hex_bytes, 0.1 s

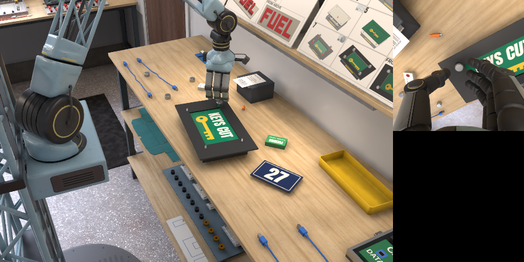R 75 758 1337, 0 100 0, -26 0 -96, 36, tips 0 -31 176, 30 29 178, 0 29 178, -30 29 178. Camera 869, -1 57 82, 100 2 0

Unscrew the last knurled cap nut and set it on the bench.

7FF7FE882800800800C688008008008008008008008008008007ED804
